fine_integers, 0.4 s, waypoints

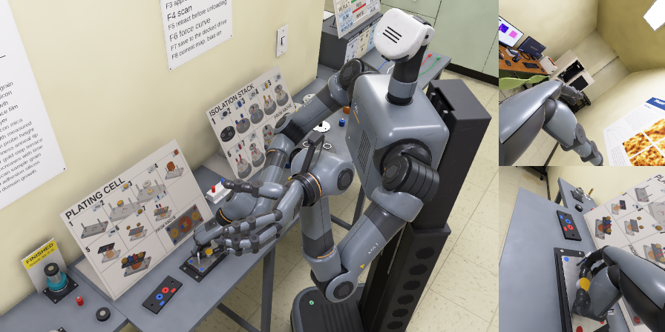R 558 60 14, 0 1 -100, 99 15 0, 10, tips 18 28 107, 25 62 109, 6 45 64, -14 43 57. L 494 416 598, 100 -4 2, -3 -100 -1, 96, tips 17 13 122, 29 -106 123, 6 -107 125, -18 -107 121. Base. Camera 505 948 1167, -6 -74 -67, -100 8 0
55819,5974,1415,-20397,-23825,-98,979,1754,2765,10741,2536,6250,10912,560,4538,6358,-1356,4297,5679,49438,41624,59797,21815,-464,22327,9600,1685,1262,12196,2906,-10597,12349,560,-10689,12459,-1799,-10703,12099,0,0,0

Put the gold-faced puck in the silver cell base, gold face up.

55918,5775,1400,-20395,-23834,-106,0,1870,3219,10565,2537,5554,10584,560,4540,6348,-1344,4302,5670,49408,41602,59825,21816,-469,22330,9600,1683,1261,12196,2905,-10595,12350,560,-10686,12460,-1800,-10705,12098,-1,0,0
